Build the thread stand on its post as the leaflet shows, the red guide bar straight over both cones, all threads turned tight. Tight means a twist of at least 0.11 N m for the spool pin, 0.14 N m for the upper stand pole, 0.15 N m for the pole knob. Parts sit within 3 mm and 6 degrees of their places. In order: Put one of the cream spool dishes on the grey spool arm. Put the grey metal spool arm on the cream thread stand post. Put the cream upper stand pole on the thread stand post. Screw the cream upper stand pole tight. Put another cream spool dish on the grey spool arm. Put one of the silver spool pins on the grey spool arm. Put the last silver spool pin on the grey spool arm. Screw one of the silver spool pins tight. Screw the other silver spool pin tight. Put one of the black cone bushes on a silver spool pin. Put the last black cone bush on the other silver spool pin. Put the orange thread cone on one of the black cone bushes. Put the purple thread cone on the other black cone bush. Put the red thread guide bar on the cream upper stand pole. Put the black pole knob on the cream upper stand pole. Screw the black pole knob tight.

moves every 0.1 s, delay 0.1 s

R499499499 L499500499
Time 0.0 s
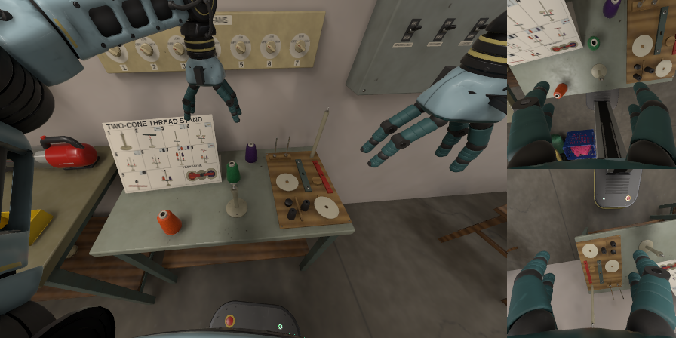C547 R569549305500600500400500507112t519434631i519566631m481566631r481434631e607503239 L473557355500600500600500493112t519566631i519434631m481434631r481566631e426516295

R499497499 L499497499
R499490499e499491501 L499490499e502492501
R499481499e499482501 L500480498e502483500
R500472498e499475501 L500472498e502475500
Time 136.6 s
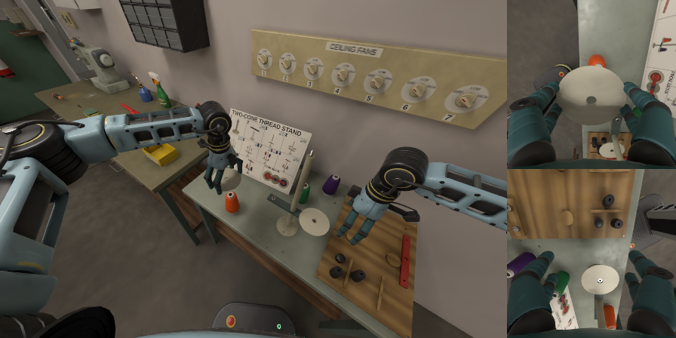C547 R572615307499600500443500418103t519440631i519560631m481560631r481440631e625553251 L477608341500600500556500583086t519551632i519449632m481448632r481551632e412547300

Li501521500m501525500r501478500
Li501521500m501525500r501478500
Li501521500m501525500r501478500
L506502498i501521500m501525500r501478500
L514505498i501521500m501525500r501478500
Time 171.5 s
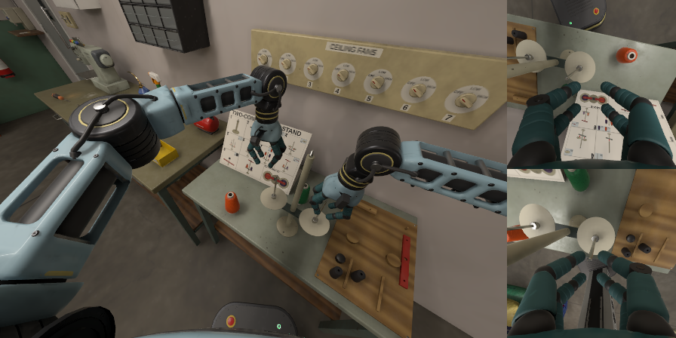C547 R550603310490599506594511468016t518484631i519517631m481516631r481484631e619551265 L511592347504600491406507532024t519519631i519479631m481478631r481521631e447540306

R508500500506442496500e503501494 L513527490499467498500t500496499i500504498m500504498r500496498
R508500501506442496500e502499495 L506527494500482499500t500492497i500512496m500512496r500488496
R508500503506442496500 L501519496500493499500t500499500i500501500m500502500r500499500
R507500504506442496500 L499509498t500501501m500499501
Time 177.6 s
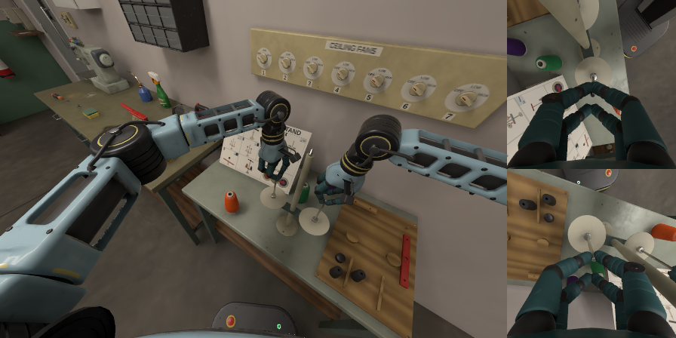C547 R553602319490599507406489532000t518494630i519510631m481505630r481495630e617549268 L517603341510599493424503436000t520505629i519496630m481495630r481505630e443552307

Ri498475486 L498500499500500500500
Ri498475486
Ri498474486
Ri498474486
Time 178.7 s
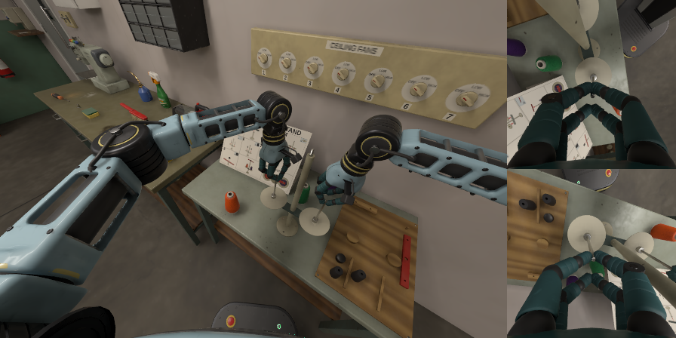C547 R553602319490599507406489532000t518494630i519510631m481505629r481495630e618549267 L517603340510599493424503436000t519505629i519495630m481495630r481505630e444552307

R497499500501491499500t500498500i500502500m500506501r500494501 L494499502499490501500t500510501i500491500m500492500r500509500
R496499500502480498500t500496500i500504500m500507501r500493501 L493499500498479502500t500515503i500484503m500486502r500514502
R493499500503465497500t500493500i500506500m500509501r500491501 L492498497497464503500t499515504i500482504
R490499499505449497500t500492500i500506499 L493499493495449503500t499507502i500489503m500492502r500508502
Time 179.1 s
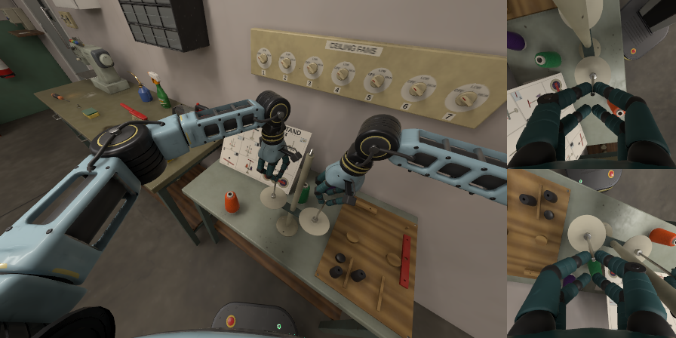C547 R552602319490599507403489522005t518491631i519512632m481510630r481490630e617549268 L516603341510599493431502428007t519513630i519490629m481490629r481511629e443552307

R489499497506438496500t500495500i500502499 L496499489494437504500t500501500i500497501r500503501
R489498495507432496500 L497499488493431505500t500498500i500501500m500500501r500500501
R490498493507430495500i500499500e496497505 L499499487493429505500t500497499i500503499m500501500r500499500
R491499492507429495500 L501498488493429505500t500498500
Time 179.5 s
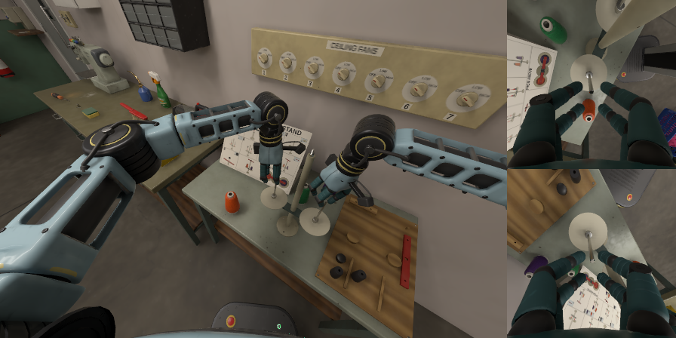C547 R550602319490599507410494457016t518484631i519517631m481516631r481484631e616550269 L515603338510599493491494401023t519519631i519480632m481482631r481518631e441552307

R493499490507429495500 L503498489493429505500t500498500r500499500
R495500489507429496500r500501500 L506498490492429505500i500502500m500501500r500499500
R497500488507429496500m500499500 L508498491492429505500m500501500r500499500
R499500487507429496500e504500494 L509498493493429505500t500499500r500499500e510493501
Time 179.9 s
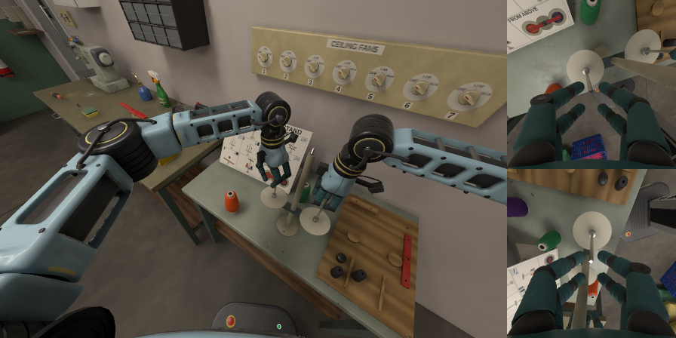C547 R547601316490599507472504404016t518484631i519516631m481516631r481483631e616549269 L516601335510599493568488428019t519517631i519483631m481483631r481517631e441550307

R502500488507429495500e504498494 L510498496493429505500t500499500i500501500m500501500r500499500
R504501489507429495500 L510498498493428505500m500501500r500499500
R506501490507429495500 L510499500493428505500
R507501492507429495500 L510499502493429505500
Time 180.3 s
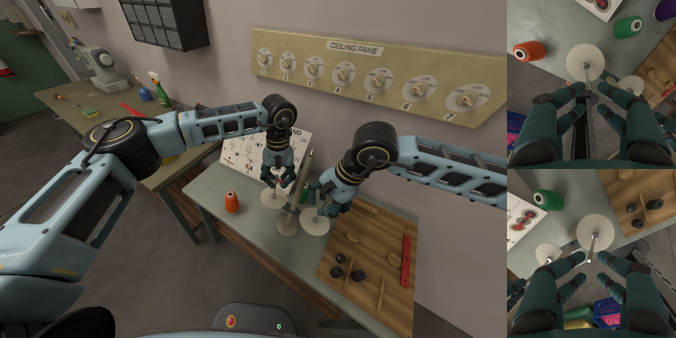C547 R548602312490599507553511416016t518484631i519516631m481516631r481484631e618550267 L519602333510599493599490504016t519516631i519484631m481484631r481516631e443549307

R509500494507429496500 L508499505493429505500
R510501495507429496500 L507499507493429505500
R510501498507429495500e505501491 L505499509493428505500
R510500500507429495500e504500493 L503499509493429505500
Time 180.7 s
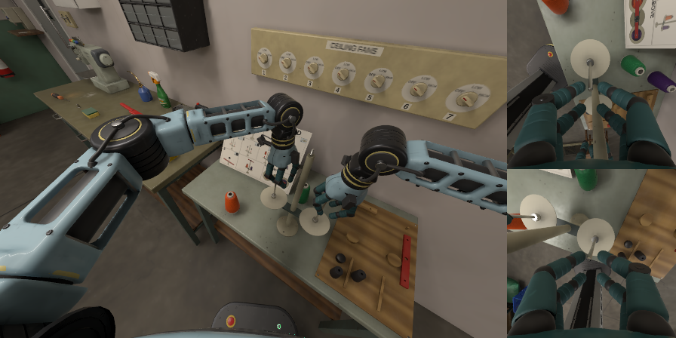C547 R551603310490599507598511484016t518484631i519516631m481516631r481484631e620551264 L523602335510599492563499578016t519516631i519484631m481484631r481516631e447548307

R510500503507429495500e503498494 L501500510493429505500
R509500505507429495500 L498500510493429505500
R507500507507429496500 L496501510493429505500
R505499508507429496500 L494501509493429505500
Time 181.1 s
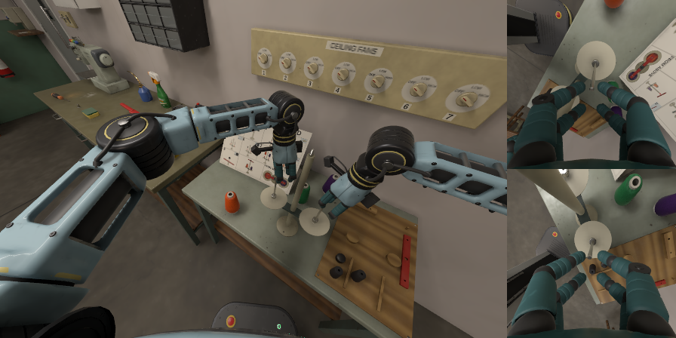C547 R555603311490599507577503563016t518484631i519516631m481516631r481484631e621551261 L524602339511599493483509598016t519516631i519484631m481484631r481516631e450547307

R503499509507429496500 L492501508493428505500
R501499510508429495500 L490500506493428505500
R499499510508429495500e496498508 L488500504493429506500e497498501
R496498510508429495500 L487500502493429505500e493496501
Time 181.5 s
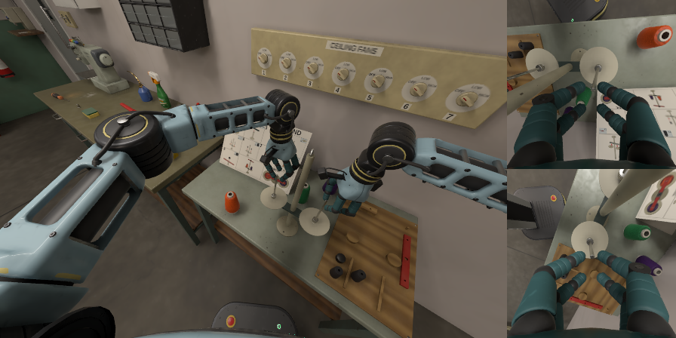C547 R556603314490599507504494600016t518484631i519516631m481516631r481484631e621552262 L522602342511599493415513551016t519516631i519484631m481484631r481516631e449546307

R496498508506442496500 L489501500494441504500e493495500
R496498504504464498500 L493500499496464502500
R498499501 L497500499498485501500
hold
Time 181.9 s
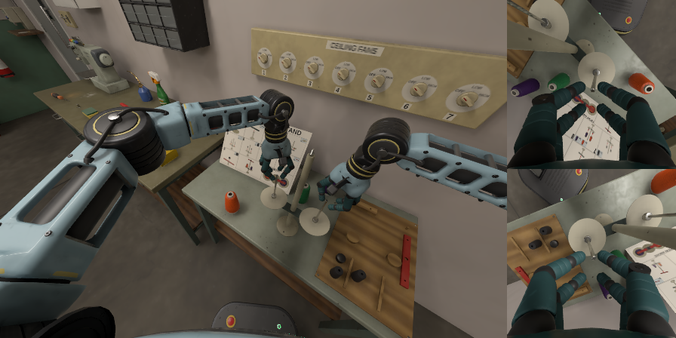C547 R555602317490599507439488578016t518484631i519516631m481516631r481484631e620551264 L519603343510599494402509483016t519516631i519484631m481484631r481516631e447544307

hold
hold
hold
hold
R498499499
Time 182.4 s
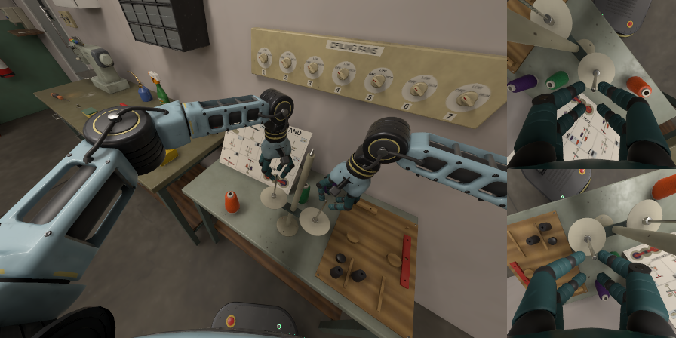C547 R555602317490599507436488576016t518484631i519516631m481516631r481484631e620551264 L518603343510599493402509480016t519516631i519484631m481484631r481516631e447544307

L499499498
R498499499
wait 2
R498499500t500504500i500495500m500496500r500504500 L498499499t500495500i500505500m500505500r500495500
hold
Rt500504500i500495500r500504500 Lt500495500r500495500
Rt500504500i500495500m500496500r500504500 Lt500499500i500505500m500505500r500495500
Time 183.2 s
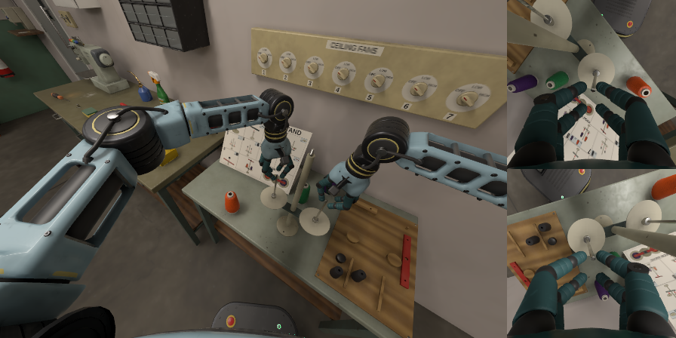C547 R555602318490599507436488576010t518487631i519513631m481513631r481486631e619551265 L518602343510599493402509480010t519513631i519487631m481487631r481513631e447544307

Rt500504500i500495500m500496500r500504500 Li500505500m500505500r500495500
Rt500504500i500495500m500496500r500504500 Li500505500m500505500r500495500
Rt500499500i500500499m500496500r500504500 L499500498i500505500m500505500r500495500
R499500498500504500500i500500499m500496500r500504500 L499500498501503500500t500495498i500504498m500504498r500496498
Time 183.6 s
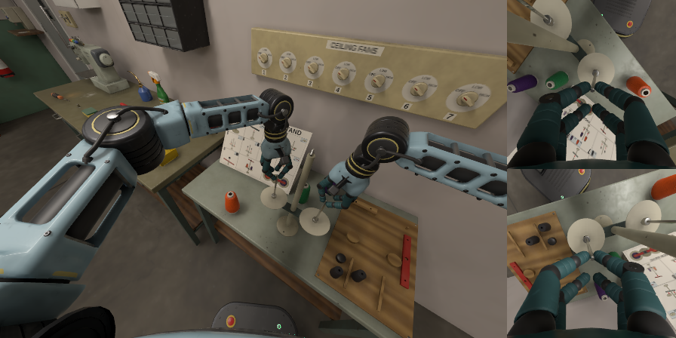C547 R555602318490599507436488576003t518490631i519510632m481509631r481491631e619551265 L518602343510599493402509480005t519512632i519492631m481492631r481508631e447544307

R500500496498523501500m500496500r500504500 L502499499503522498500t500489495i500513493m500513493r500487493
R502501492495544502500t500507498i500489496m500493497r500507497 L506499499505544497500t500483492i500521487m500521487r500479487
R502500490493560504500t500513495i500480491m500484491r500516491 L509498497506561495500t500483492i500524486m500523486r500477486
R501500488493566504500t500518491i500473485m500477485r500523485e503499494 L510498495507567495500
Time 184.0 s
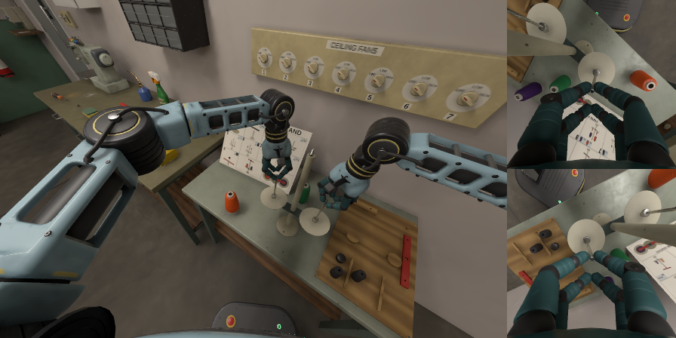C547 R555602317490599507455489588004t518490631i519510631m481507631r481493631e620551264 L519602342510599494401510501000t519510630i519493631m481494630r481505630e448545307

R499500488493568504500m500478486e502496495 L509498494507569495500i500523486
R497500488493569504500t501516492 L508498492507569495500
R494500489493569505500 L506498490507569495500
R492499490493569505500 L505498489507569494500
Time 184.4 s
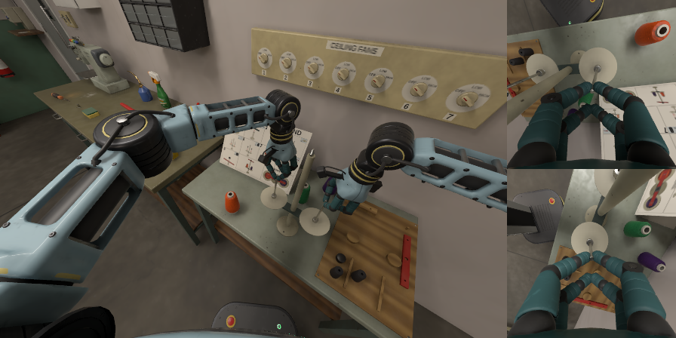C547 R556603313490599507532497595000t518492630i519508631m481505630r481495630e621550262 L522602341510599493433512573000t519510630i519494630m481495630r481505630e450546307

R491499492493569505500 L503498489507569494500
R490499494493569504500 L501498488507570495500
R489499496493569505500 L498499488507570495500
R488499498493568505500e494496509 L496499489507570495500
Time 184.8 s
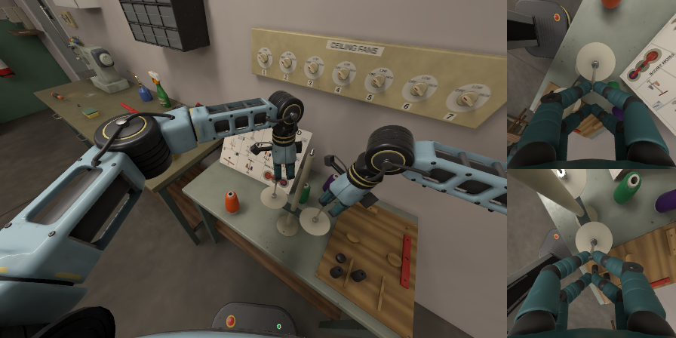C547 R553603311490599507591506542000t518492630i519508631m481505630r481495630e621551262 L524602338510599493508506599000t519509630i519493630m481495630r481505630e449547307

R488498500493568505500 L494499490506569495500
R489498502493569505500 L493499491506569495500
R490498505493569505500 L491500493506569495500
R491498506493569505500 L490500494507570494500
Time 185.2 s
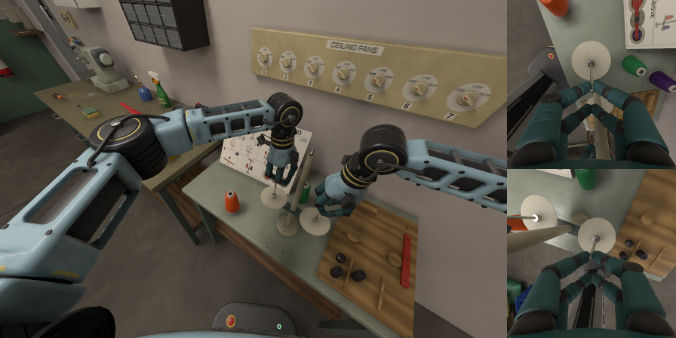C547 R550602310490599507592512462000t518492630i519508631m481505630r481495630e619549265 L522601334510599493579497562000t519509630i519493631m481495630r481505630e446548307

R493498508493569504500 L490500496507570494500
R495498509493569504500 L490500499507570494500
R497499510493569505500e494496508 L490500501507570495500
R499499510494569505500e496497506 L491500503507570495500t499486493i501525485
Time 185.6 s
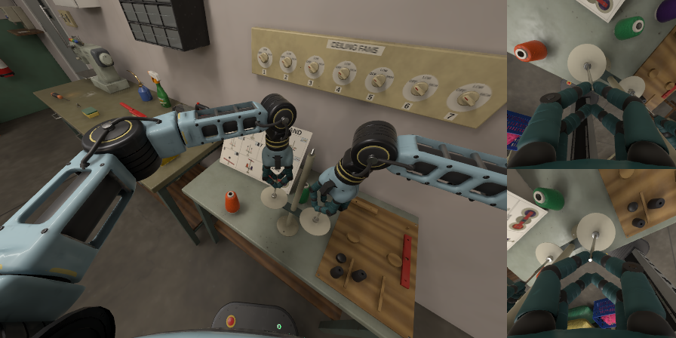C547 R547602313490599506534510407000t518492630i519508631m481505630r481495630e617550268 L518602333510599493598489484000t519509630i519492631m481495630r481505630e442550307

R502499510494569505500e496498505 L492500504507570495500
R504499509493568504500e499501503 L494500506506570495500
R506499508493568504500e500501501 L496500507506569495500
R508499506493568504500e500500500 L497500508507569495500
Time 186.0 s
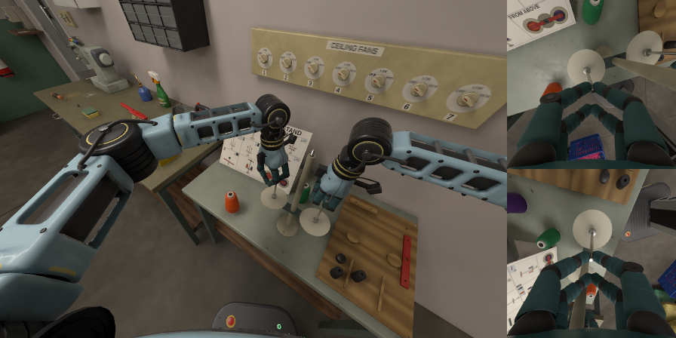C547 R547602317490599507455502411000t518492630i519508631m481505630r481495630e616550269 L515603335509599493554489416000t519509630i519493631m481495630r481505630e440551307

R509500504493569505500e502499497 L499500508507570495500
R510500502493569505500 L501500508507570495500
R511500500493569504500 L504499508507570495500
R510500498494565504500 L505499507507566495500
